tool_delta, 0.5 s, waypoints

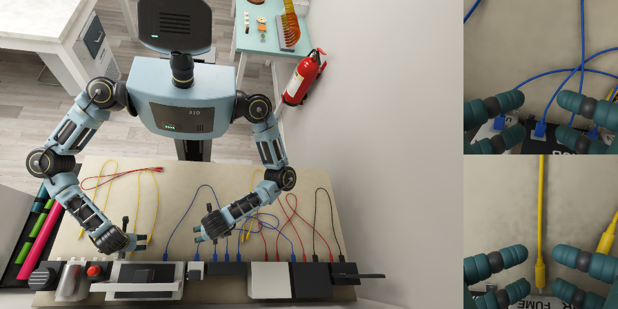R -281 971 66, 0 100 0, 99 0 10, 19, tips 19 -18 109, 19 17 109, -19 17 109, -19 -17 109. L 35 883 106, 0 100 1, 98 0 22, 26, tips 19 21 109, 19 -21 109, -19 -21 109, -19 22 109. Base. Camera 984, 11 88 46, 99 -13 0

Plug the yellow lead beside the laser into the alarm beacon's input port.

R501499522501500500501t500500500i500501501m500501501r500499501 L500500500t500501500i500499500m500500500r500500500 B500500500
